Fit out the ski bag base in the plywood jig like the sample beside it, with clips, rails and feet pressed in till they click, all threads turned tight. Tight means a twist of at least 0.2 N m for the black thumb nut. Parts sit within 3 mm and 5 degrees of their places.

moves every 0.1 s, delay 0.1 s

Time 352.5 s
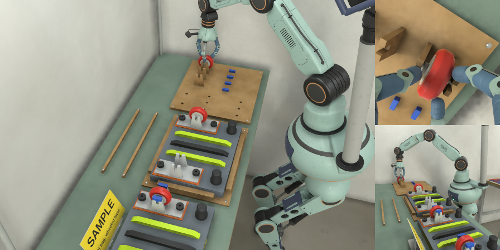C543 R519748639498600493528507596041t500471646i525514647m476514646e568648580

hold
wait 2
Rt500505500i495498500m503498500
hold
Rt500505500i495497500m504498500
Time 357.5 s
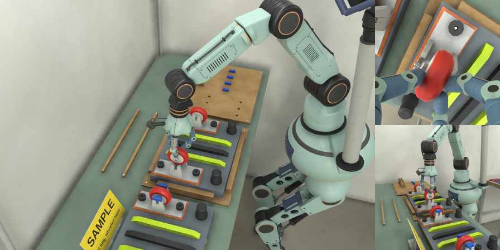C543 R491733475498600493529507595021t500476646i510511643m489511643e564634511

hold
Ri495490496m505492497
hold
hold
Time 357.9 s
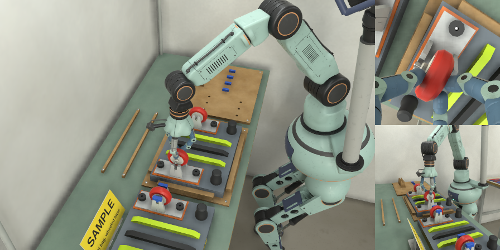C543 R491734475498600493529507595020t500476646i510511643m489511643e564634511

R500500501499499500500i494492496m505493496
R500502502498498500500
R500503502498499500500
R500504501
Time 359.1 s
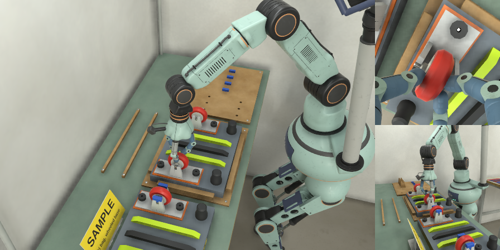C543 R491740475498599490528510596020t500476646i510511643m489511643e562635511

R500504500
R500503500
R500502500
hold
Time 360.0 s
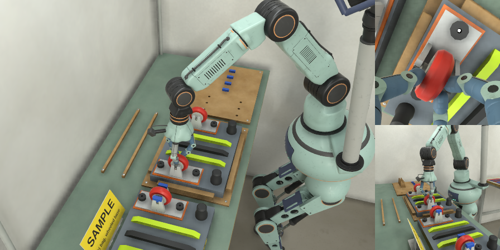C543 R491741475498599490528510596021t500475647i510511643m489511643e561636511

Rt500496499i504502500m496502500
Rm497501500
Rt500499500i505502501m496501501
Rt500501500i507501502m494501502
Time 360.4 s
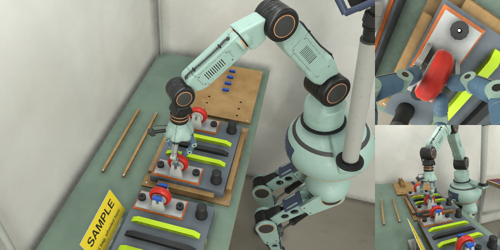C543 R491741475498599490528510596029t500471646i514513643m486513643e561636511

Rt500501501i508501503m493501503
Ri507500502m494501502
Ri506501502m495501502
Ri502500501m495501502
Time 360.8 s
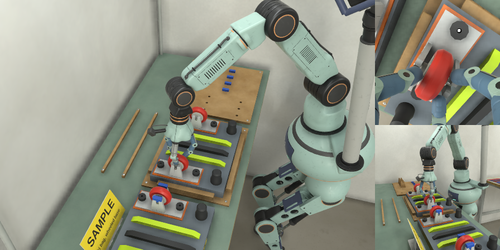C543 R491741475498599490528510596036t500472647i522514646m481513645e562636511

Rm494501502
R500499500t500499500i501501500m492502502
R500490500i502501500m491502503
R500480500m497501501
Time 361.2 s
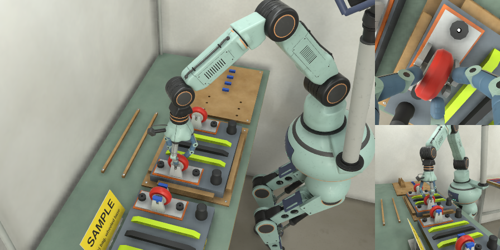C543 R491740475498599490528510596041t500472647i524514647m475514647e562636511

R501481501t500499500m501500500
R501488503i501500500m502500499
R504490510
R508488521501500500500
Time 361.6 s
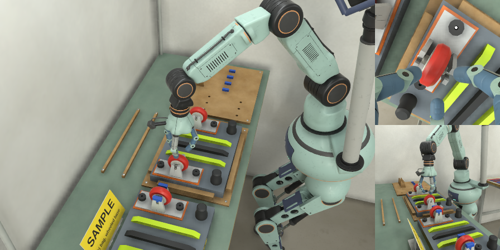C543 R492734476498599490528510596043t500471647i525515647m474515647e564633512

R515487536
R520490549501500499500
R523492555502500499500
R523495557
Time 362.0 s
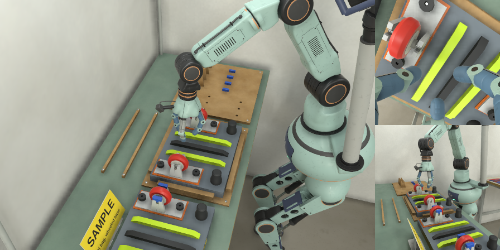C543 R499729493498600491528509596043t500471647i525515647m475515647e572627519

R522498555502500499500
R523500555
R523502556502500499500
R523503556
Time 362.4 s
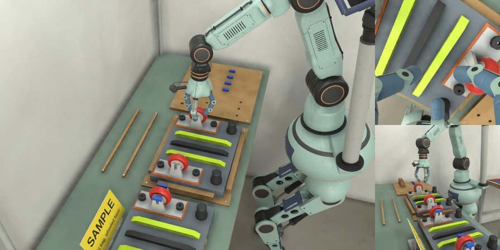C543 R509728518498600493528507596043t500471647i525515647m475515647e582621527

R523504556502500499500
R523505556
R522506555502500500500
R522508555503500500500
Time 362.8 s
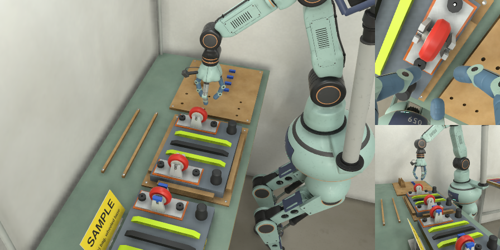C543 R518730542498600494528506596043t500471647i525515647m475515647e589618532

R522510554503500499500
R522512554
R522514555502500499500
R522517554
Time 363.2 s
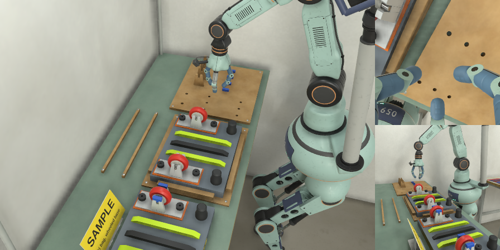C543 R528734566498600497528504596043t500471647i525515647m475515647e590618536

R521520553502500499500
R520525551
R517530543502500500500
R513532533
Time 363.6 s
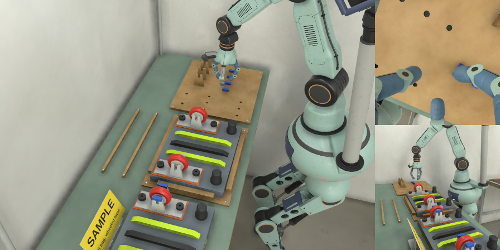C543 R537744588499600498528502596043t500471647i526515647m475515647e585621545

R508528520502500500500
R503521508
R501516502
R500512500
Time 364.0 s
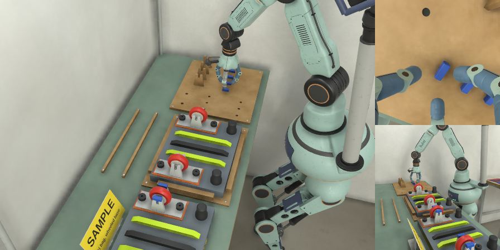C543 R540755596499600500528501596043t500471647i526515647m475515647e579626554

R500507500
hold
hold
hold
R499509500
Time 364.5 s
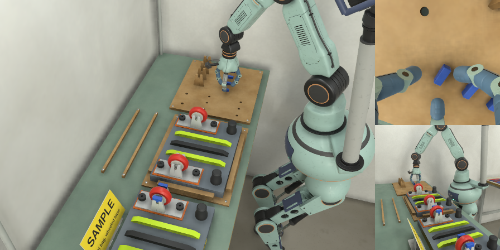C543 R540757596499600500528500596043t500471647i526515647m475515647e578628555

R499517500500500499500
R499515501
R499509501
hold
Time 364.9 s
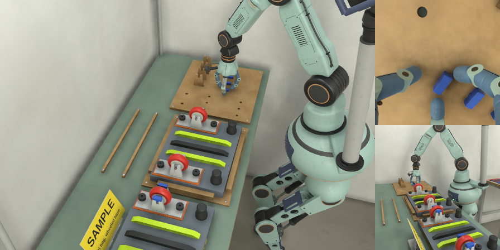C543 R540763596500600500528500596043t500471647i526515647m475515647e574630558

hold
hold
Rt500506500i496497500m504497500
hold
Rt500506500i496497500m504498500
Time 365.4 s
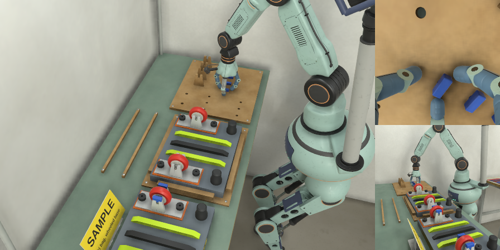C543 R540763596500600500528500596041t500472647i525515647m475514647e574631558

Rt500506500i495497500m504498500
Rt500506500i499500500m501500500
Rt500506500
Rt500506500
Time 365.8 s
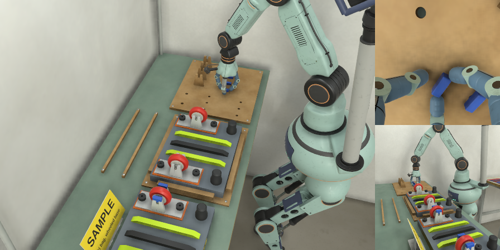C543 R540763596500600500528500596030t500480647i522512647m478512647e574631558

Rt500506500
Rt500506500
Rt500506500
Rt500506500
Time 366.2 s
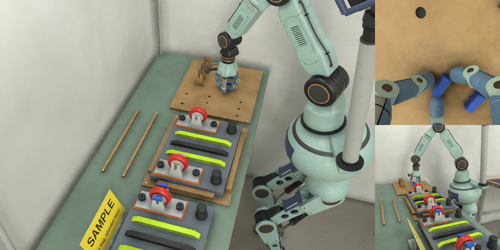C543 R540763596500600500528500596026t500488647i522512647m478512647e574631558

Rt500506500
Rt500502498i495498498m504498498
Rt500504496i491495496m509495496
R500497500t500504496i490494496m510494496
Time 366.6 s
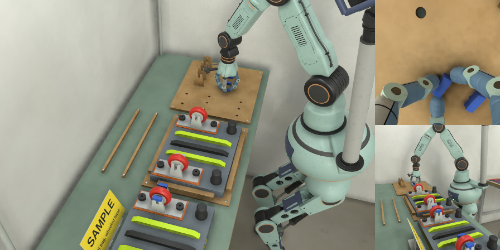C543 R540763596500600500528500596022t500494647i522513647m478512647e574631558

R500492500m509496497
R500488499i491496497
R499487497
R494482488
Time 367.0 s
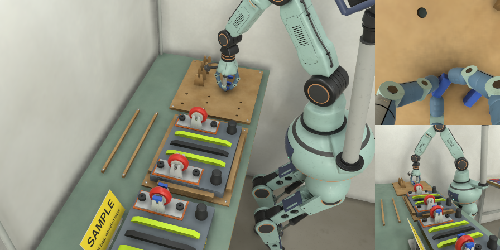C543 R540760596500600500528500596020t500494645i521511646m479511646e576629557

R486473473500501500500
R480467460
R477468453
R476471451
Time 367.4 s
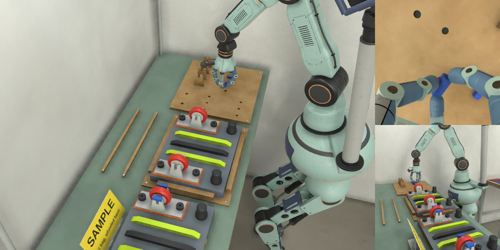C543 R534749585500600500529500596020t500494645i521511646m479511646e581624547

R474473450
R473475447
R473477446
R473479446
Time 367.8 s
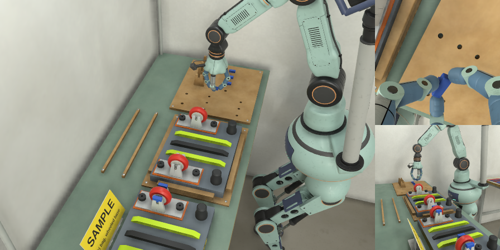C543 R524737563500600501529499596020t500494645i521511646m479511646e586620537

R472483446
R473489447
R474495449
R480501460t500503499
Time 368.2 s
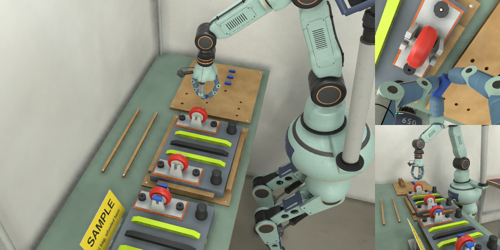C543 R512730539500600501529499596020t500494645i521511646m479511646e585620532

R488507475
R495509489
R498509496
R499510499
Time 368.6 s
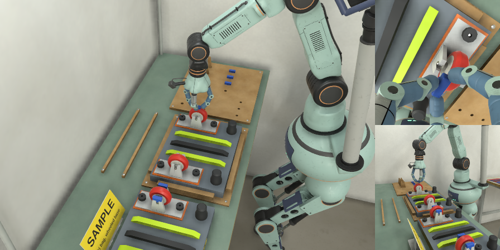C543 R507732527500600500529500596020t500493646i521511646m479511646e579622529

R499512500
R500512500
R500510500
R501506500
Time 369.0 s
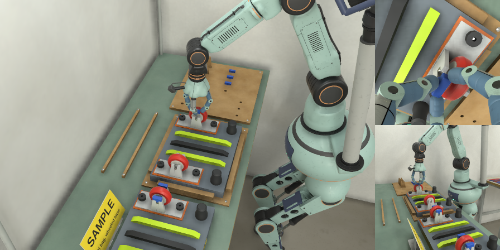C543 R506736527500600500529500596020t500493646i521511646m479511646e577624529

hold
R500500500
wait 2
R500501500
R500502501502501499500
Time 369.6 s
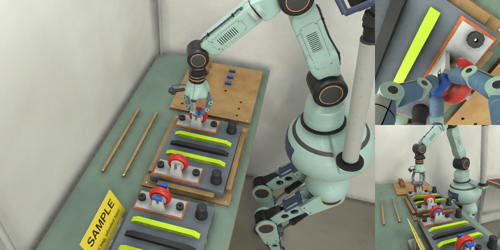C543 R506738527500600500529500596020t500493646i521511646m479511646e576624529

R499503501
R499504500
R500504500
R501504500
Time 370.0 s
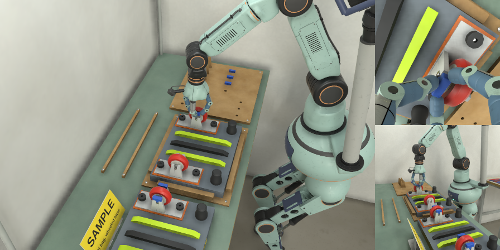C543 R506739527501600501530498595020t500493646i521511646m479511646e575625529

R500503500
R500502500
R500502500
R500501500
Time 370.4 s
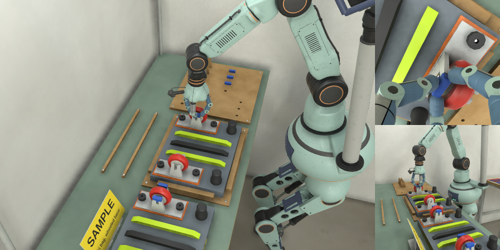C543 R506740527501600501530498595020t500493646i521511646m479511646e574625529

Rt500502499i491497496m509496496
hold
hold
Rt500501499i495499498m505499498
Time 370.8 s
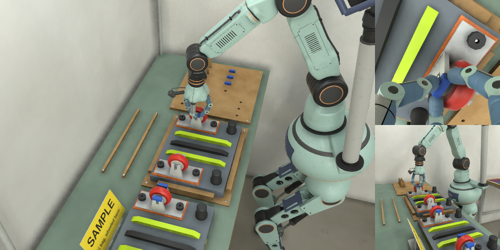C543 R506741527501600501530498595019t500493646i520510646m479510646e574625529

Rt500501500i500500501m500501500
Rt500498500i502501500m498502500
Rt500496500i504502500m497502500
Rt500483500i508505500m492505500
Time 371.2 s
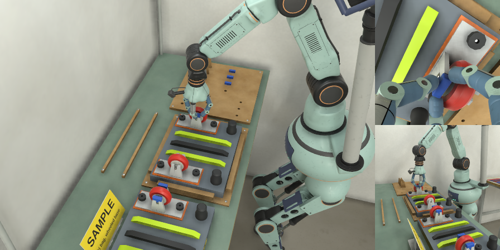C543 R506741527501600501530498595022t500493646i522511647m477511646e574625529

Rt500483500i507505500m493505500
Rt500487500i502502500m498503500
Ri496499500m504499500
R500495500i495498500m506498500
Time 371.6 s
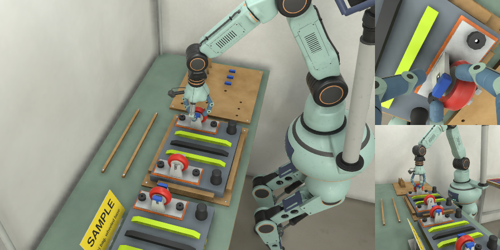C543 R506741527501600501530498595044t500475646i528515646m471516646e574625529

R500486500
R501485501
R502493502499500501500
R501499503498500502500
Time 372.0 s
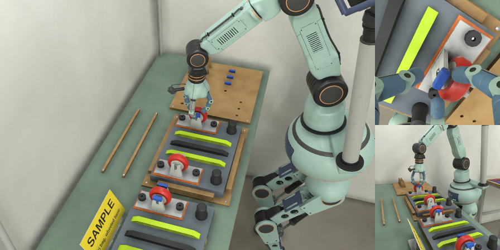C543 R506736527501600501530499595038t500474646i524513646m477514646e577624529

hold
hold
hold
hold
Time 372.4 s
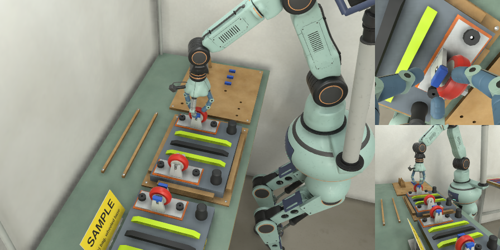C543 R507736528499600499530501595038t500474646i524513646m477514646e578623529

hold
Rt500503500i496498500m503498500
hold
Rt500503500i496498500m503498500
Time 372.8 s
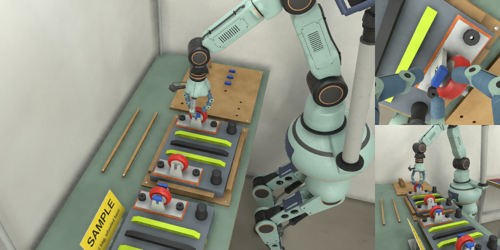C543 R507736528499600500530501595036t500474646i523513646m477513646e578623529

Rt500503500i496498500m503498500
Rt500503500i496498500m503498500
Rt500503500i496498500m503498500
Rt500503500i496498500m503498500
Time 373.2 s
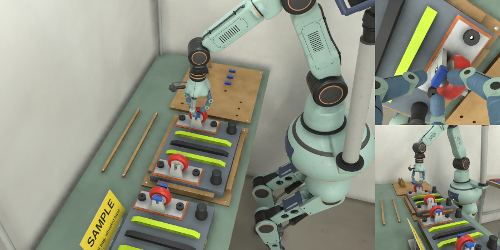C543 R507736528499600500530501595027t500479646i518510647m481511646e578623529

Rt500503500i496497500m503498500
Rt500503500i496497500m503498500
Rt500503501i496497500m504498501
Rt500503501i495498500
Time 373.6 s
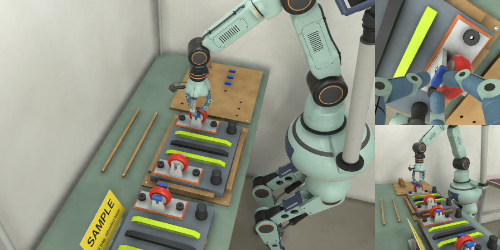C543 R507736528499600500530501595018t500482646i513507647m485509646e578623529

Rt500504500i495498500m504498500
Rt500505500i495497500m505497500
Rt500505500i495497500m505497500
Rt500505500i495497500m505497500
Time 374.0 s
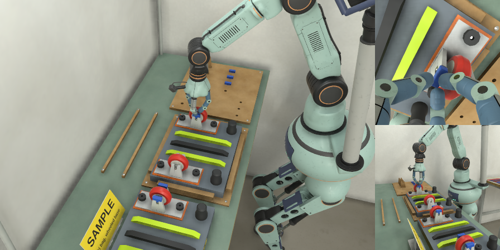C543 R507736528499600500530501595008t500487647i508505647m489507647e578623529

Rt500505500m506497500
Rt500505500m505497499
R500503500t500503498i495497497m505497497
R500505500t500505498i493496496m508496496
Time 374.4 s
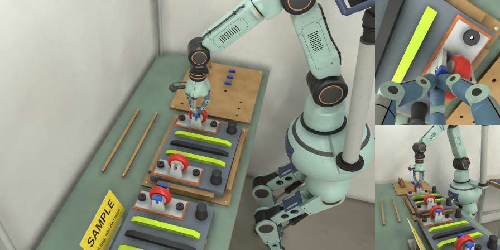C543 R507736528499600500530501595000t500491648i506504648m493504648e578623529

R500505500
R500505500t500505498
R500506500
R500508500
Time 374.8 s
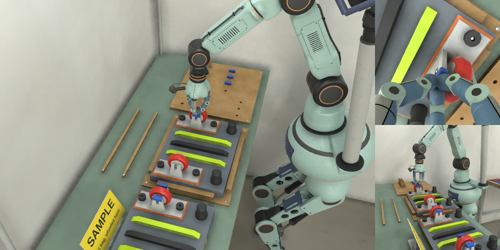C543 R507738528499600500530501595000t500492648i505503648m494503648e577623529

R501510500m506497497
R501512500i494497497
R500513499t500505497i495498497m505498497
R500515499i495498497
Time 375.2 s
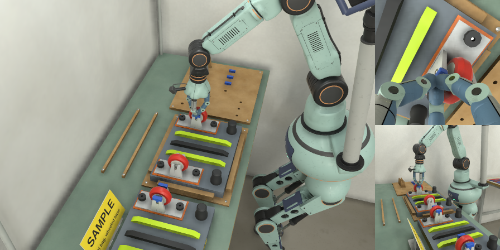C543 R507738528498600500530501595000t500491648i505502647m494502647e577624529

R500516499
R500518499t500504498
R500520499
R499501499i495498499m505498499
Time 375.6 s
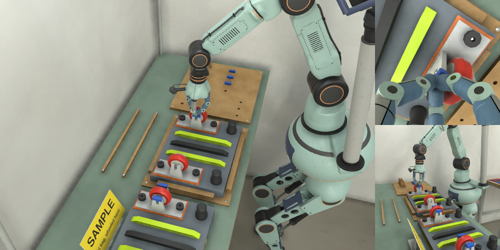C543 R507738528498600500530500595000t500491647i506502645m493502645e576624529

hold
hold
hold
R501502500
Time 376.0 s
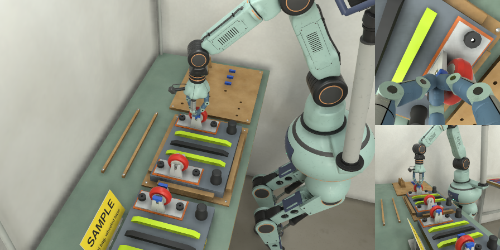C543 R506738528499600500530501595000t500491647i506502647m493503647e576624529

Rt500504498
R502500500t500502498i497499498m503498498
R502495500t500493500i506504500m494504500
R501490500t500482500i517510500m483510500
R501489501t500480500i521512500m480512500
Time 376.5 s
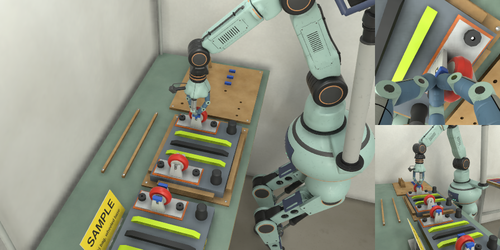C543 R507737528499600500530501595006t500487647i509504646m491504646e577623529

R502491504i516510500
R504492510i508505500m492505500
R509492521m498502500
R517495537500500499500
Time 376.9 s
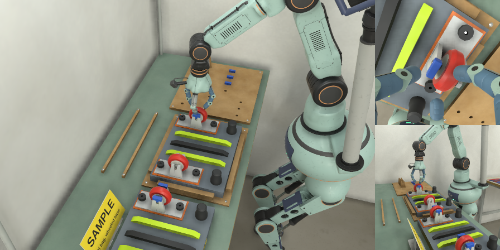C543 R508733531499600499530501595045t500470646i527515647m473515646e580622530

R524499550
R526503555t500501500i499500500
R526507554m501500500
R526511554
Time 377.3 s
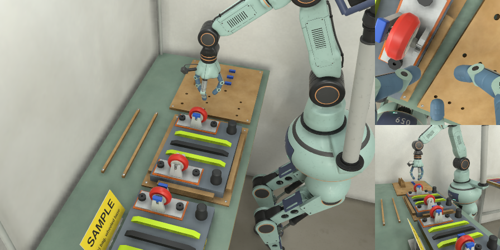C543 R518733553499600499530501595045t500470646i526515647m473515646e586620534

R526513554
R526514554
R525515553501499499500
R525518554
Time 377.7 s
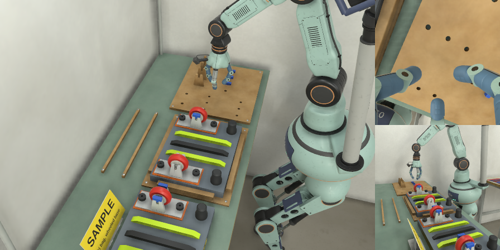C543 R529738576499600499530501595044t500470646i526515647m474515646e586620540

R524520553
R525523552
R523524547
R517525537
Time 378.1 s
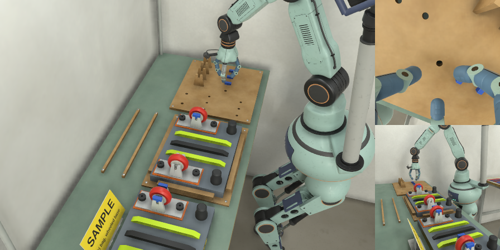C543 R540747599500600499529501596043t500471646i526515647m474515646e582624551

R511522525
R505514512
R501508503500500500500
R500508500
